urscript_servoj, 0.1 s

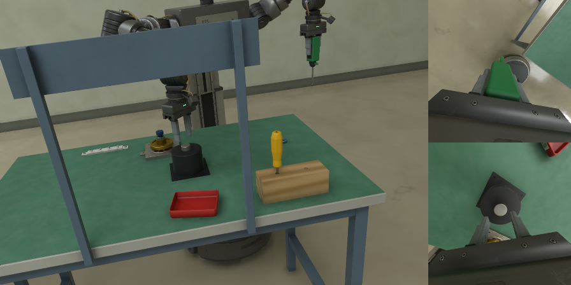R joints 107 44 -122 84 -72 14 -76, 567 -419 126, 0 0 -100, 41 -91 0, 45. L joints 135 48 -121 133 -73 24 -9, 396 317 254, 0 0 -100, 0 -100 0, 42. Torso joints 766. Base. Camera 1594 -835 575, -81 42 -41, 49 86 -10
servoj([1.8719, 0.7698, -2.1253, 1.4634, -1.2514, 0.2452, -1.3184]) # right
rq_move(150) # right
servoj([2.3569, 0.8350, -2.1191, 2.3265, -1.2702, 0.4134, -0.1596]) # left
rq_move(158) # left
set_torso([0.766])
set_base([0.000, 0.000, 0.0000])

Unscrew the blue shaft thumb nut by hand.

servoj([1.8956, 0.8357, -2.0890, 1.5788, -1.2957, 0.2132, -0.8164]) # right
servoj([2.3640, 0.8356, -2.1165, 2.3286, -1.2726, 0.4204, -0.1578]) # left
rq_move(185) # left
set_torso([0.765])
